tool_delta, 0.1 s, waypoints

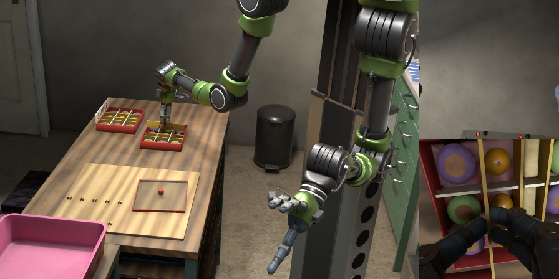R -145 957 2056, -6 99 -9, -9 -9 -99, 0, tips 0 -9 145, 12 7 146, -12 6 147. L 151 660 899, -57 0 -82, 0 100 0, 126, tips 0 75 145, 12 -74 147, -12 -74 147. Base. Camera 1023, 1 45 89, 100 -3 0

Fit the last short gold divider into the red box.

R500500506500499500500t500511495i500491496m500490496 L500501500499500501500i500500500m500500500 B500500500
